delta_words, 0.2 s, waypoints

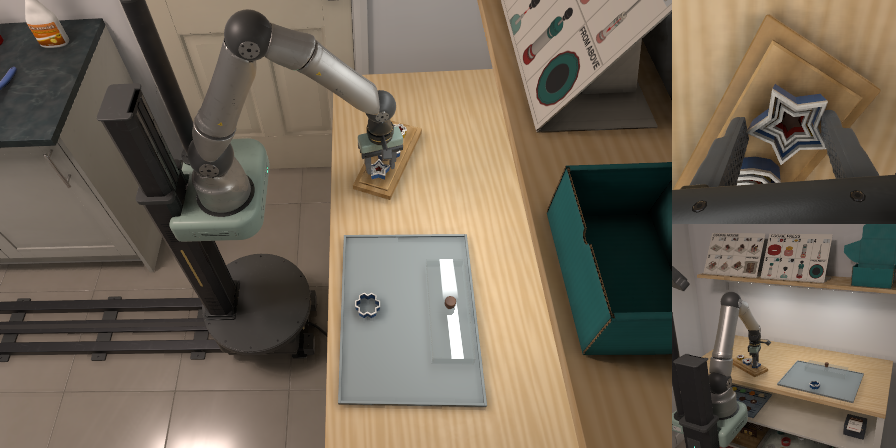R 44 1146 981, 0 100 1, -97 0 -23, 55. Camera 2087, -6 82 57, 100 7 0

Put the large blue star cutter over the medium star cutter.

R down 5 close 10
